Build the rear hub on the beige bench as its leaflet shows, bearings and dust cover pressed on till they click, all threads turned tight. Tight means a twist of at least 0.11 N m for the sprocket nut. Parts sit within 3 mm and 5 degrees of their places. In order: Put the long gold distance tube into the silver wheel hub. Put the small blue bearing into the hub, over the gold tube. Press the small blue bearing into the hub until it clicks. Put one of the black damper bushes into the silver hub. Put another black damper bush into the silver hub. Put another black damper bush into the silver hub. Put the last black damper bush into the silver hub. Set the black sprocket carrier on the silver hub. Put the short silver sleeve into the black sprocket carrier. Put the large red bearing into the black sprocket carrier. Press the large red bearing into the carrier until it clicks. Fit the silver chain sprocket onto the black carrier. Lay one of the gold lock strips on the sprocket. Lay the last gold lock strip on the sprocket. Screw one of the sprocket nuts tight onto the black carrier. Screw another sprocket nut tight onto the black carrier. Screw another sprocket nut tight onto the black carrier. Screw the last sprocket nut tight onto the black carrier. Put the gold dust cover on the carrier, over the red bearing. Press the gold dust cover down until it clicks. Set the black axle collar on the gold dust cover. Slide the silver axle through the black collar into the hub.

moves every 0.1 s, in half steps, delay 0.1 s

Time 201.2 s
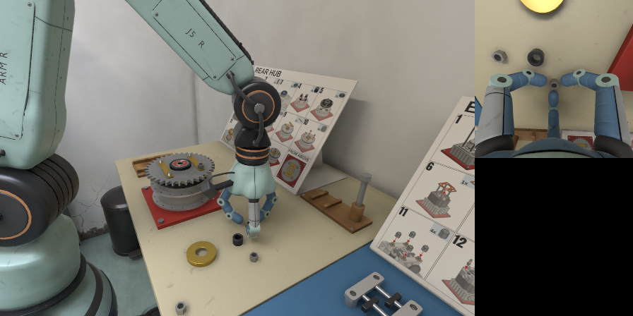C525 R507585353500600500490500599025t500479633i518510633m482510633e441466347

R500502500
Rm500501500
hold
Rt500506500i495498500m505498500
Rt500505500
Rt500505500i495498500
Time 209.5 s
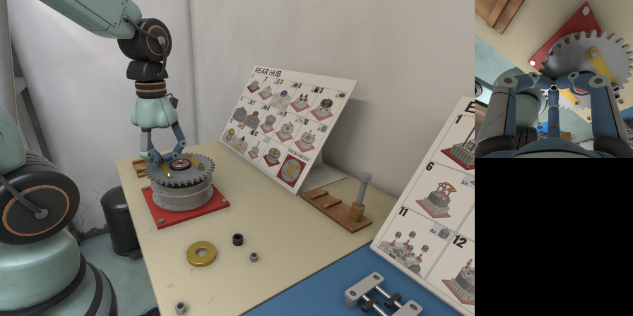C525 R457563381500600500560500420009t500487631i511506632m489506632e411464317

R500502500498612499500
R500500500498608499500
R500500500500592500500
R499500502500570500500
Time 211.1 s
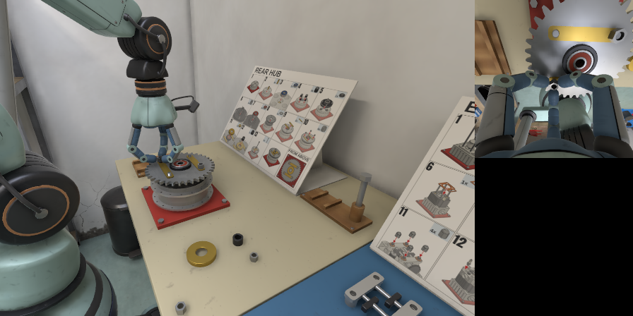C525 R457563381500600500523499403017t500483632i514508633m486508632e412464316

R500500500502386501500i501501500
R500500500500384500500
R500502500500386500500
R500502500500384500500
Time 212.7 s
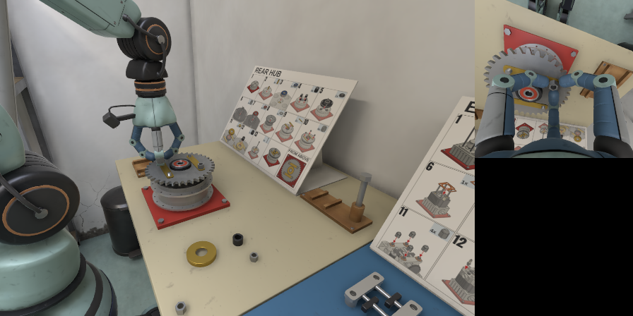C525 R457563381500600500450500586018t500483632i515509633m485508632e411464316

R500500500500384500500
R500500500500388500500
R500502500500388500500
R501502498500404500500
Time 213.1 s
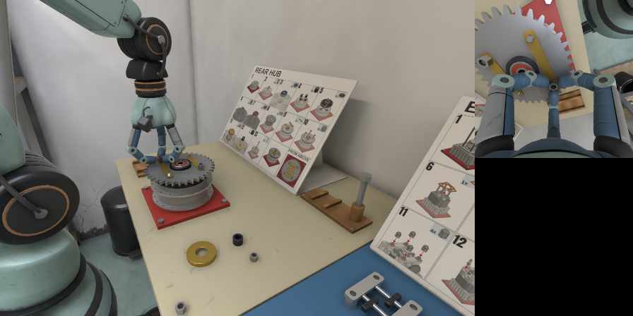C525 R457563381500600500402500518018t500483632i515509633m485508632e411464317

R501500498500430500500
R500498500500460500500
hold
hold
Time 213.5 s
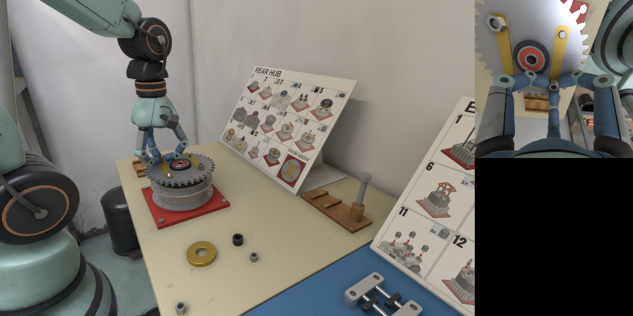C525 R457563381500600500401500484018t500483632i515509633m485508632e411464317

hold
R500500500500504500500t500505500i496498500m504498500
R500500500500510500500
R500500500500518500500i495498500m504498500
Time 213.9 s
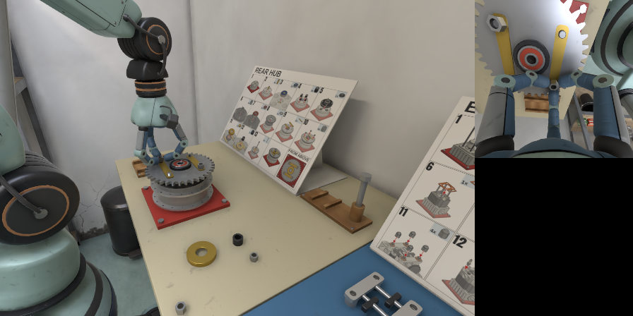C525 R457563381500600500401500488013t500486632i513507633m488507633e411464317

R500500500500528500500t500499500i495497500m504498500
R498502499500548500500t500499500i499499500m501500500
R500502500498570499500t500502498i497498497m503498497
R500500500498590499500t500505497i495498495m505496495
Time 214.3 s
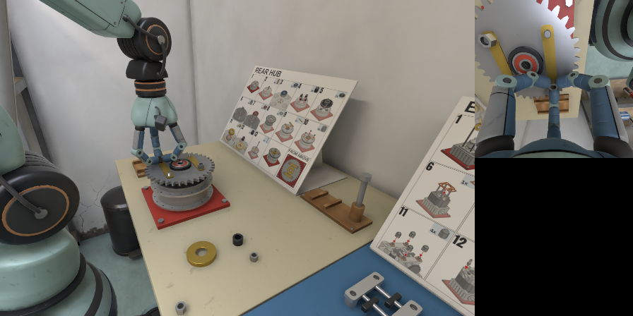C525 R457563381500600500403500524011t500486632i511506633m489507633e412464316

R500500500500604500500t500506497i493497495m507495495
R500500500500610500500
R500500500500612500500
R500500500500612500500
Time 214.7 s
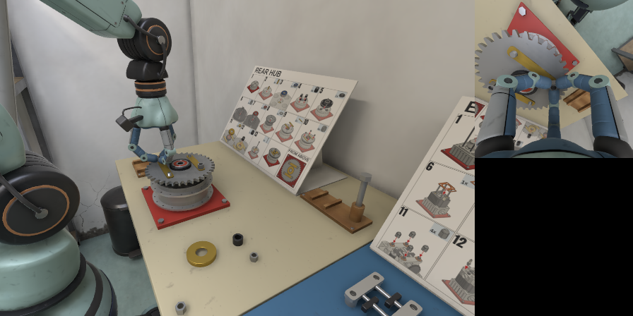C525 R457563381500600500450500587009t500487632i510506632m489506632e412464317

R500498500500610500500
R500498500500610500500
R500500500500612500500
R498500499500614500500
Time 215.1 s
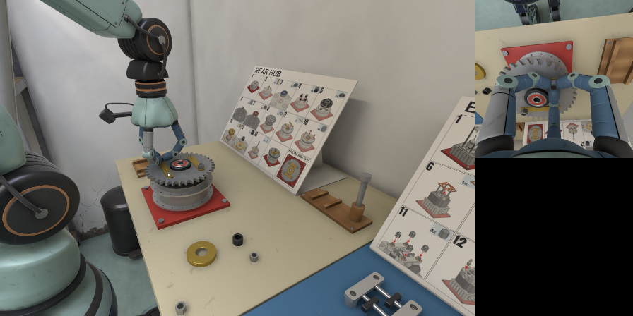C525 R457563381500600500531500595009t500487632i510506632m489506632e412464317

R498498499500612500500
R498498499500612500500
R500500500498610499500m506494495
R500500500498610499500
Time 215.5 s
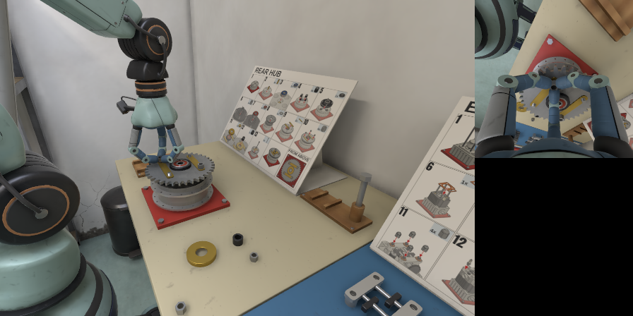C525 R457563381500600500591500540009t500488632i510506632m489507633e412464317

R498498499500612500500
R498498499501612498500
R498500499501610498500
R498500499500612500500
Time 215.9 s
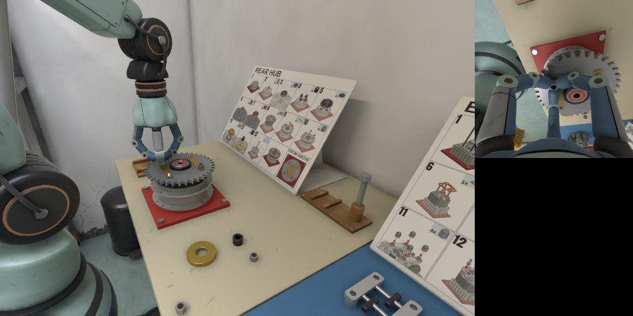C525 R457563381500600500591500459009t500488632i511506632m489506632e411464317

R498498499500610500500
R500498500498612499500
R500498500498610499500
R499498502500612500500
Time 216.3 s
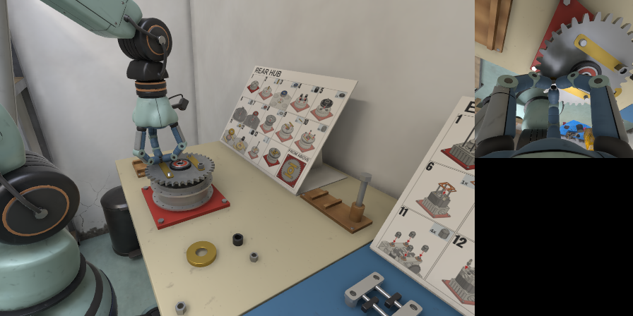C525 R457563381500600500531500405009t500487632i511506632m489506632e412464317

R497498500501610498500
R500498500501594498500
R500498500500570500500
R500498500498538499500
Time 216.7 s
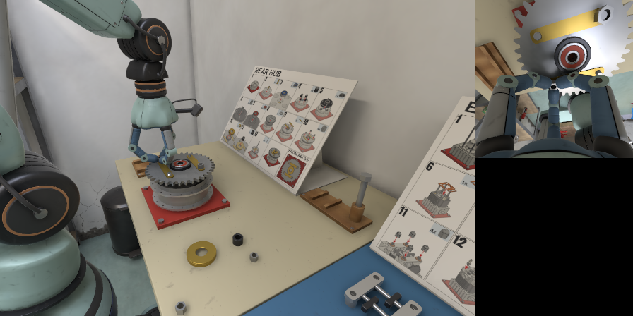C525 R457563381500600501468501405009t500487632i511506632m489506632e411464316

hold
R500498500500502500500
hold
R500498500500498500500t500503498i495497497m505496496
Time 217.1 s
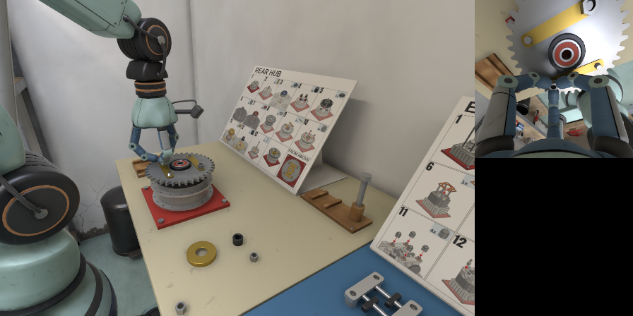C525 R457563381500600500457500410009t500487632i511506632m489506632e411464316

R500498500500492500500t500501499i498499499m502499499
R499500502500482500500t500499500i501501500m499501500
R499500502500462500500t500497500i503502500m497502500
R500500500500442500500t500496500i503502500m497502500
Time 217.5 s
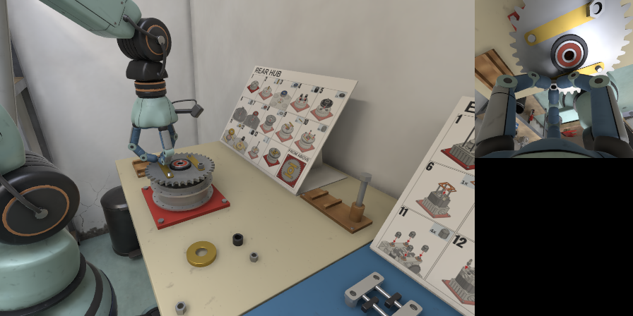C525 R457563381500600500472500404012t500486632i512507633m488507633e412464316

R500500500500416500500m497501500
R500500500500396500500i502501500m498501500
R500500500499386502500
R500500500499384502500
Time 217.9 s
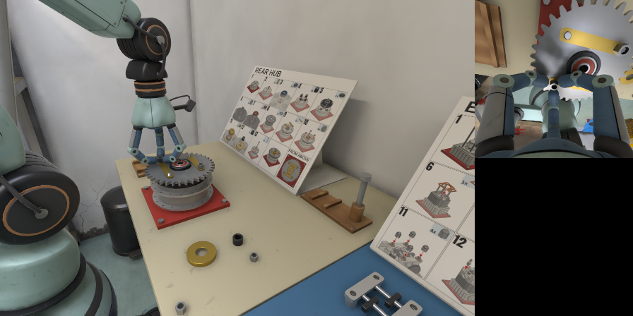C525 R457563381501600500543499410018t500483632i515509633m485508633e412464316

R500500500502388501500
R500500500502384501500
R500500500500388500500
R500500500500388500500
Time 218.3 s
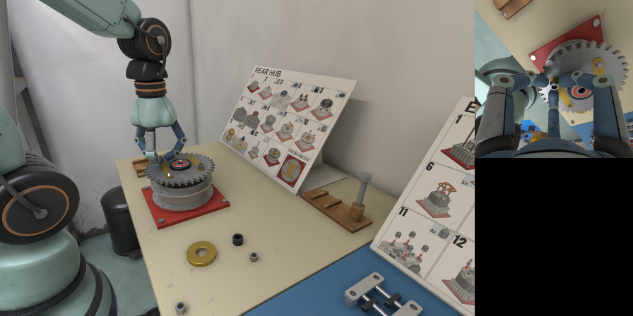C525 R457563381500600500596500473019t500483632i515509633m485508633e412464316

R500500500500384500500
R500500500500386500500
R500500500499384502500
R500500500499386502500
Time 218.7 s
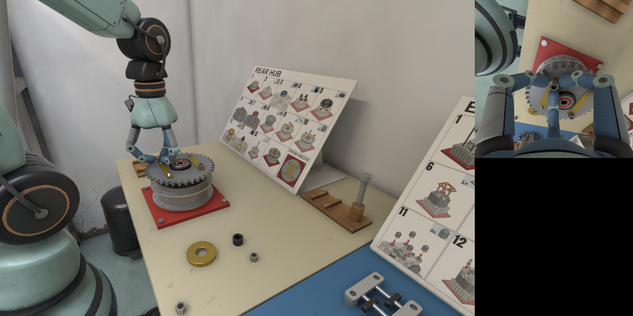C525 R457563381500600500583500556019t500483632i515509633m485508633e412464316

R500500500500386500500
R500500500500386500500
R500500500500384500500
R500502500499386502500
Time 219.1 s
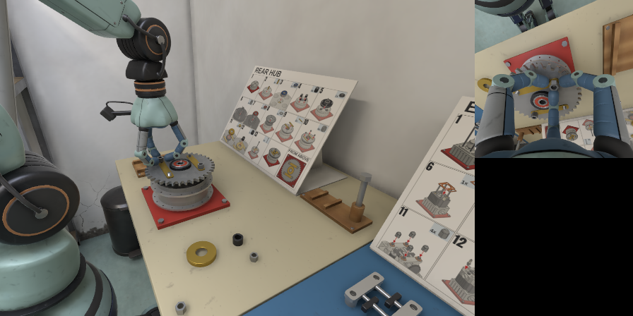C525 R457563381501600500511500599019t500483632i515509633m485508633e412464316

R500502500499388502500
R500500500500388500500
R500500500502386501500
R500500500500386500500
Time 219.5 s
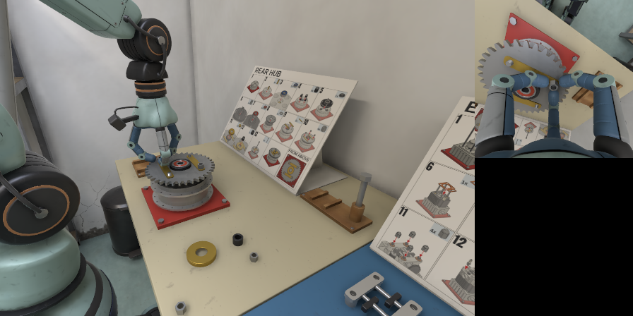C525 R457563381500600500433500574019t500483632i515509633m485508633e412464317

R500500500500384500500
R500500500500386500500
R500500500500406500500
R500500500500432500500
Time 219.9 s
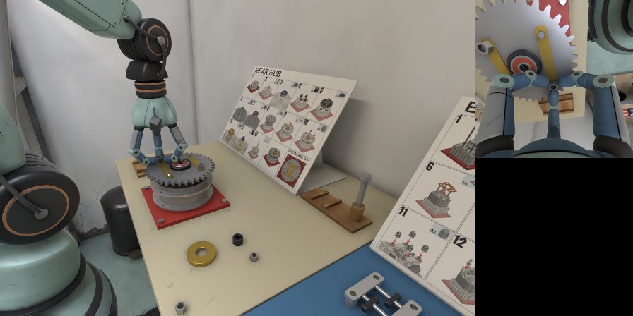C525 R457563381500600500400500504019t500483632i515509633m485508633e412464317

R500500500500460500500
hold
hold
hold
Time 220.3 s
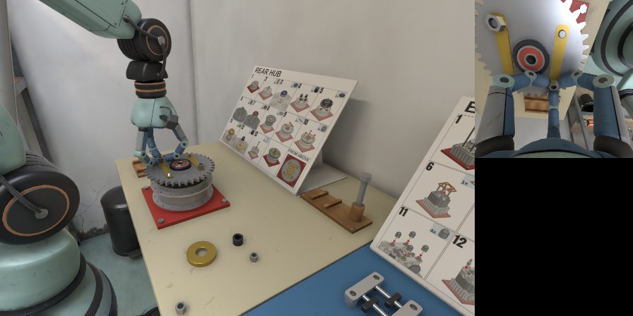C525 R457563381500600500401500486019t500483632i515509633m485508633e412464317

R500500500500504500500t500505500i495497500m505498500
R500500500500510500500
R500500500500518500500t500505500m505498500
R500500500500528500500t500499500m505497500
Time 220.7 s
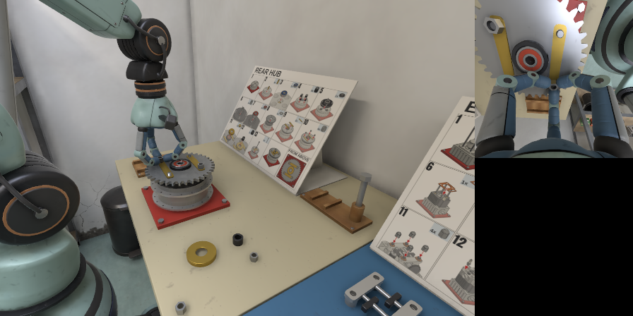C525 R457563381500600500400500493011t500486633i512507634m489507633e412464317

R500500500500548500500t500501499i497498498m502498498
R500500500500570500500t500503498i494497496m504497496
R501500498500590500500t500505496i492496494m506496494
R501500498500604500500t500506496i492496494
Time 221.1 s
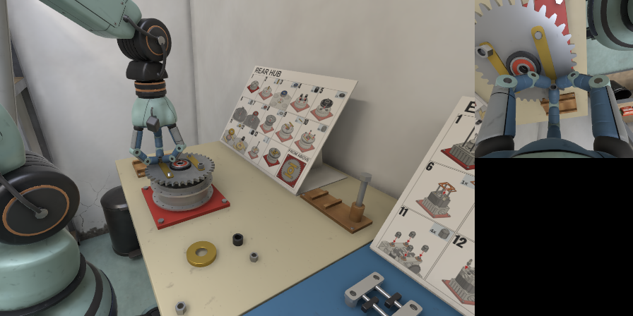C525 R457563381500600500409500541009t500487632i511506633m490506633e412464317

R500500500500610500500t500505497
R500500500500612500500i493496495
R500498500500610500500
R498498499500612500500
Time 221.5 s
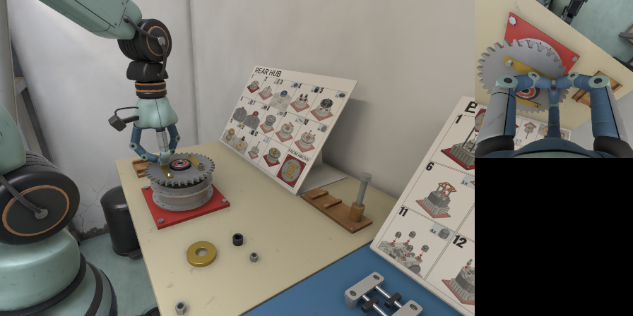C525 R457563381500600500470500595009t500487632i510506632m490506632e412464317

R498498499500610500500
R500498500500610500500
R500498500500612500500
R498498499500612500500
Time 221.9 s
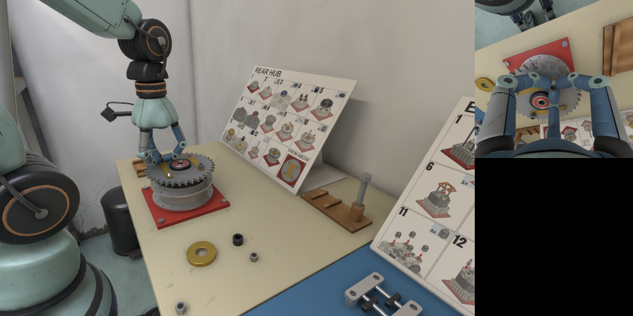C525 R457563381500600500551500586009t500487632i510506632m489506632e412464317

R498498499500610500500
R498498499500610500500
R498498499500612500500
R498498499498612499500
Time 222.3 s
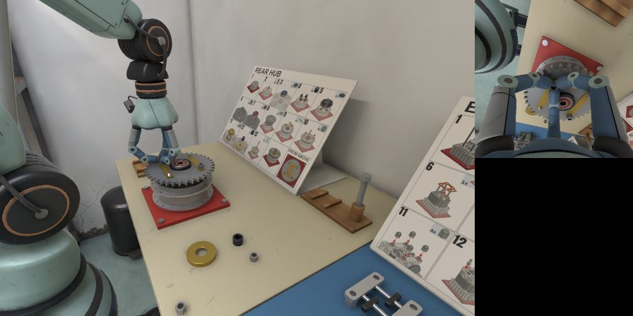C525 R457563381500600500598500521009t500488632i510506633m489507632e411464317

R498498499498612499500
R500498500500610500500
R498498499500612500500m507495495
R498498499501612498500
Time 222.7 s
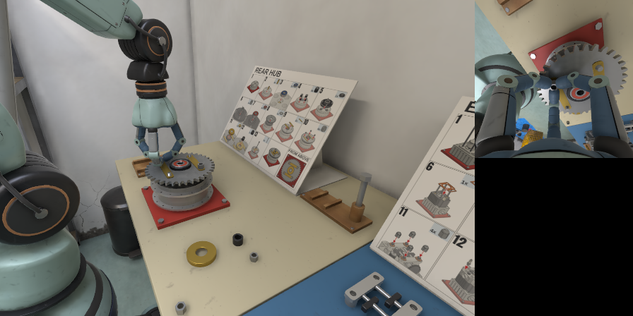C525 R457563381500600500581500441009t500488632i511506633m490506632e412464317

R500498500501610498500
R499498502500612500500
R499498502500614500500
R500498500498608499500
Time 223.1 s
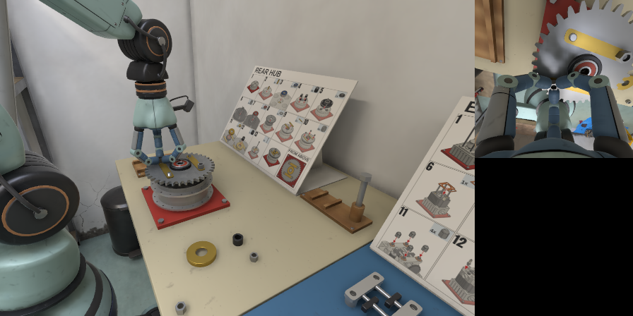C525 R457563381500600500510500401009t500487632i511506633m490506632e411464317

R500498500498590499500
R500498500500570500500
R500498500500540500500
hold
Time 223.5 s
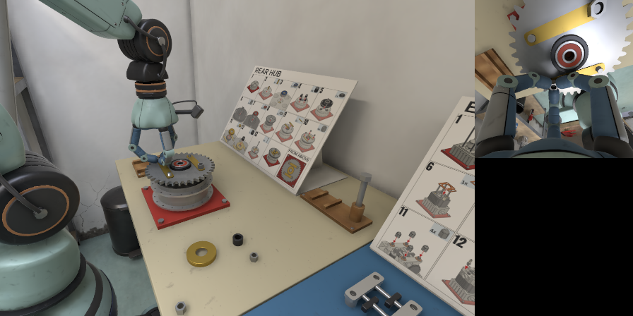C525 R457563381500600500459500409009t500487632i511506633m490506632e412464317

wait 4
R500496500
hold
hold
R500498500500492500500t500503498i495497497m505496496
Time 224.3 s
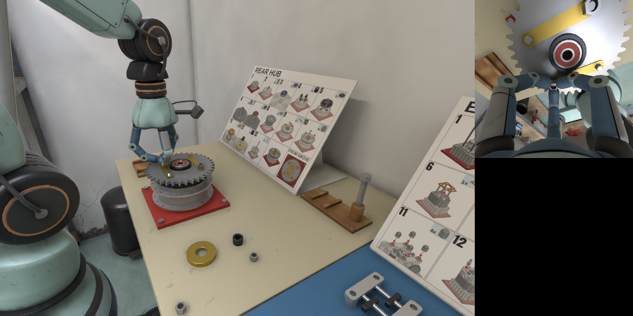C525 R457563381500600500459500409009t500487632i511506633m490506632e412464317

R500496500500482500500t500501499i498499499m502499499
R500496500500464500500t500499500i501500500m499501500
R500498500500442500500t500497500i503501500m497502500
R500500500500416500500t500496499i504502499m497502499
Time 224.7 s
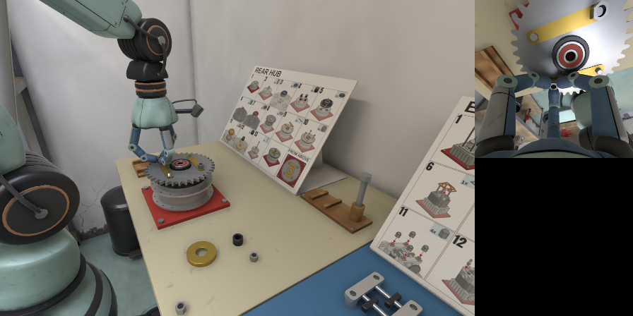C525 R457563381500600500478500402011t500486632i511507633m488507633e412464317

R500500500502396501500t500497500
R500500500502388501500t500499500m498501500
R500500500500384500500
R500500500500384500500
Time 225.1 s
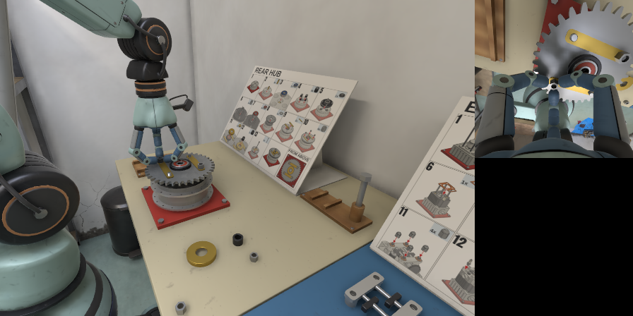C525 R457563381500600500553500415018t500483632i515509632m486508632e411464316

R500500500500386500500
R500500500500386500500
R500500500499384502500
R500500500499386502500
